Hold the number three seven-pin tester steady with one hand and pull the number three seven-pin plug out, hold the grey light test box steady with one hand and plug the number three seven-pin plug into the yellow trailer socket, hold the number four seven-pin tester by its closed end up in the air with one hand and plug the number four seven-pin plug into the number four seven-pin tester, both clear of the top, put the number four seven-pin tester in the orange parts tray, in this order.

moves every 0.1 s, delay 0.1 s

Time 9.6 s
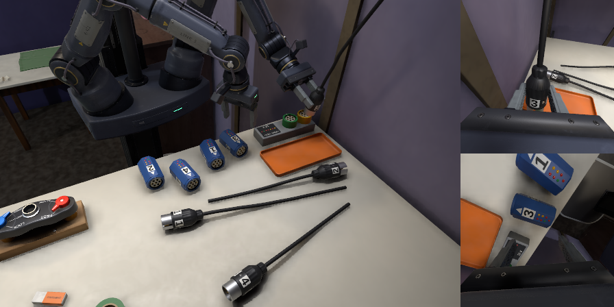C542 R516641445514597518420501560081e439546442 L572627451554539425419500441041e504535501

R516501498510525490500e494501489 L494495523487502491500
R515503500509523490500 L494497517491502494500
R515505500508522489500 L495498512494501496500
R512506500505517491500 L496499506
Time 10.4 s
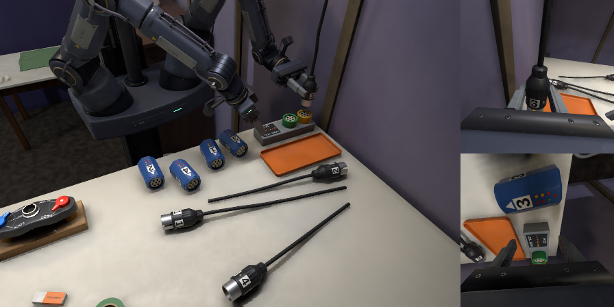C542 R527645444545587521458500591081e438547438 L570625460556519419418500443041e512540500

hold
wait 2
R501504501 L499500500
R504509502 L499503500
R509517504 L499507500e505508489
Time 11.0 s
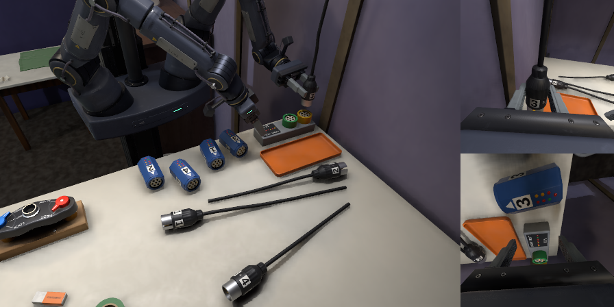C542 R528646444545587521458500591081e439548438 L570626460556519419418500443041e512541499

R512522505 L499510500
R511522506 L499511500
R509517505 L499510501
R505512504 L499507501
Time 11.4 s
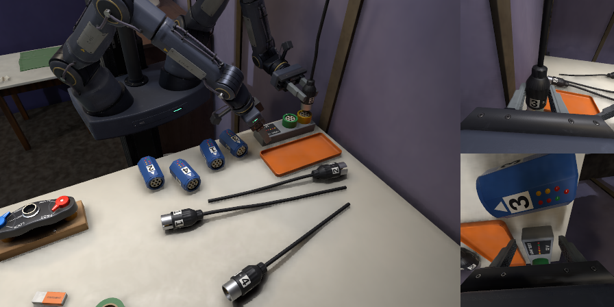C542 R533656446545587521458499591081e446554439 L570631460556519419418500443041e516545494

R503506502 L499504500
hold
L498500500
R498499500500500500460
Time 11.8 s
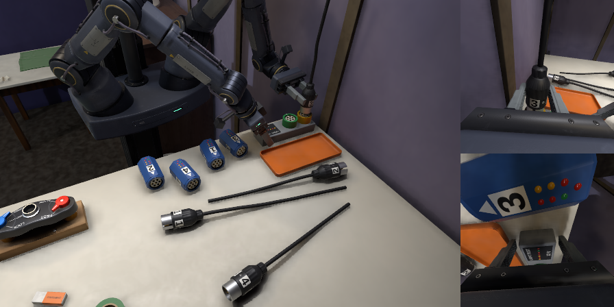C542 R534657447545587521458500591081e448556439 L570632460556519419418500443041e517547493

R498499500500500500460 L499499500
R499499500500500500460
R499499500
R499499500500500500460
